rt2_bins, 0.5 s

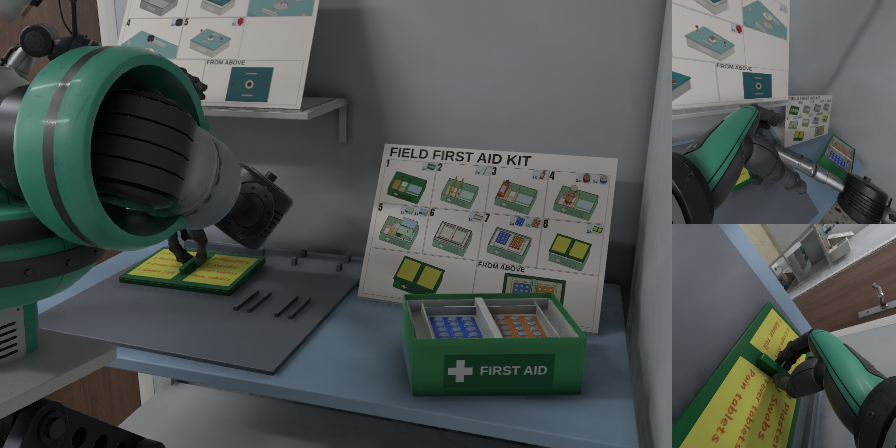R 583 132 43, 26 2 -97, -10 100 0, 10, tips 15 34 124, 24 58 126, 6 58 125, -10 40 64, -21 39 58. L 439 34 386, -11 -83 -55, -98 17 -7, 96, tips 15 12 123, 21 -106 124, 4 -106 125, -13 -107 122, -28 -104 102. Base. Camera -470 -656 507, 87 39 -29, 41 -91 -1

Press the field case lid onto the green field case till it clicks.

0 123 97 162 109 121 140 255 127 129 127 128 126 127 128 127 127 128 128 124 129 129 126 128 128 128 128 128 128 0 128 128 128 128 128 128 128 128 128 128 128 128 128 128 128 128 128 128
